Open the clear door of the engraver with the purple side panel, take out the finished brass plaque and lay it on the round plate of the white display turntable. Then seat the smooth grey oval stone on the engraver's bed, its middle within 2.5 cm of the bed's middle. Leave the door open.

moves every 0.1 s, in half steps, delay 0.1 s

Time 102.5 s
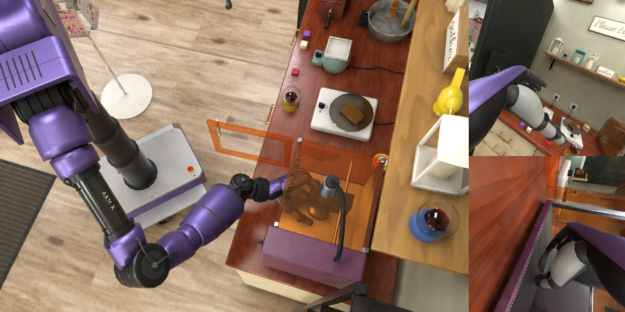C567 R547880353569550447561500579065t525519718i526644720m511577618r482573604l462569596e409773284 L488802557555536424417532454168t526518716i537318718m507317719r478316713l451319680e300788625

Ri501500500m500499508r500498508l502499507
Rm500499505l501500501
R494498500t500501500r500499502l500500498
R489498504
R480494511
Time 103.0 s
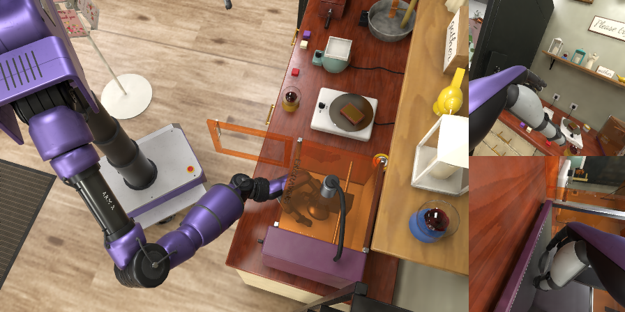C567 R547880353568550447561500579069t526516718i527647720m511576630r483570615l463568605e409773284 L488802557555536424417532454168t526518716i537318718m507317719r478316713l451319680e300788625

R472488518
R460482526
R451480531
R439482533
R428484530e496518512
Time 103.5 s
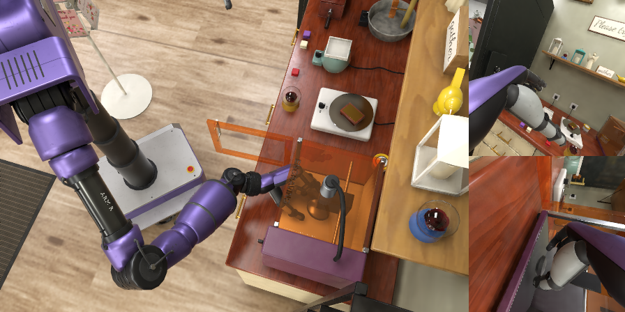C567 R539877359569551448561499580068t526517718i527647720m511576630r483570615l462568604e407772283 L488802557555536424417532455168t526518716i537318718m507317719r478316713l451319680e300788625

R416486525e492516507
R406488520e485518505
R401490518e480520504
R400488516e478522505
R401484513e479522507
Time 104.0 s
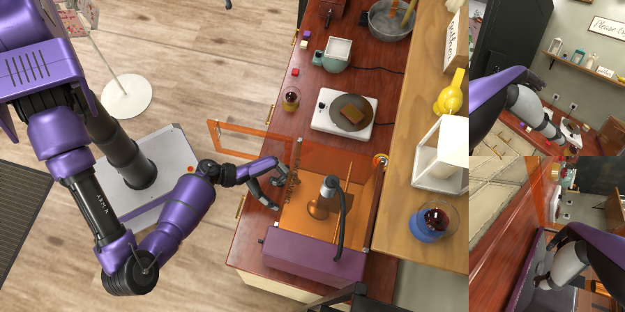C567 R516873367569551449560499580068t526517718i527647720m511576630r483570615l462568604e402770279 L488802557555535424417532455168t526518716i537318718m507317719r478316713l451319680e300787626

R401478513
R407474511
R416472508
R435476507
R457482504
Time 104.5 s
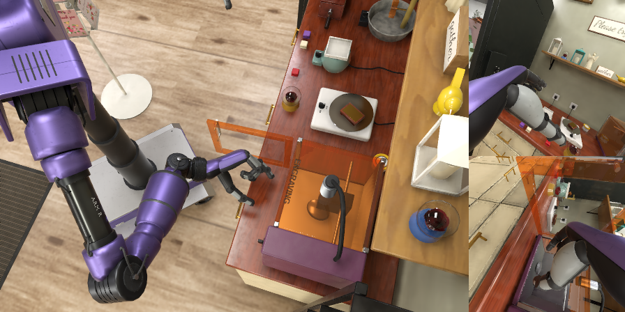C567 R491866371569551449560498580068t526517718i527647720m511576630r483570615l462568604e395768275 L488802557555535424417532455168t526518716i537318718m507317719r478316713l451319680e300787626

R477492499
hold
R497500497
hold
hold
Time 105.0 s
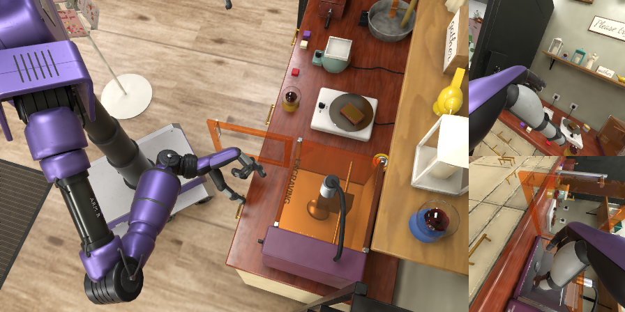C567 R485864372569551448561500579068t526517718i527647720m511576630r483570615l462568604e392769274 L488802557555536424417532454168t526518716i537318718m507317719r478316713l451319680e300788625

hold
hold
hold
hold
hold
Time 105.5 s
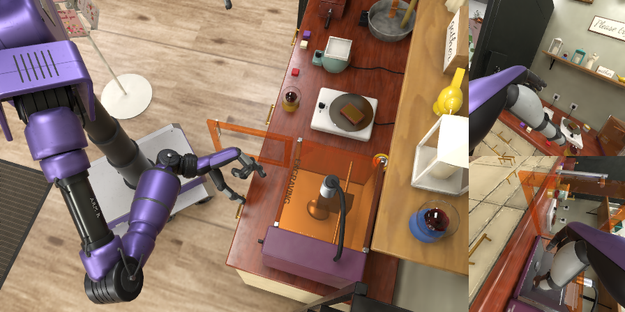C567 R485864372568550447561500579068t526517718i527647720m511576630r483570615l462568604e392769275 L488802557555536424417532454168t526518716i537318718m507317719r478316713l451319680e300788625

hold
hold
hold
hold
hold
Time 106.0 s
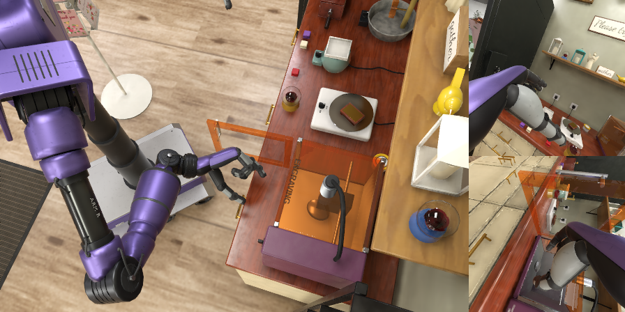C567 R485864372568550447561500579068t526517718i527647720m511576630r483570615l462568604e392769275 L488802557555536424417532454168t526518716i537318718m507317719r478316713l451319680e300788625

done
